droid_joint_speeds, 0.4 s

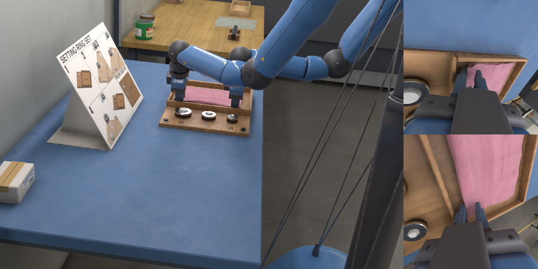R joints -45 21 75 -25 -97 2, 480 56 41, 27 -32 -91, 58 -69 42, 22. L joints 5 23 71 21 -80 34, 635 184 40, 27 -33 -90, 58 -69 43, 22. Torso joints 732. Base. Camera -608 1342 722, 62 -65 -44, -69 -72 8

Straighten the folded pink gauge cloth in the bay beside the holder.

[-0.04, 0.00, 0.11, -0.01, -0.12, -0.02, 0.76, 0.03, -0.04, 0.17, 0.00, -0.14, 0.02, 0.77, 0.000, 0.000, 0.000, 0.000]
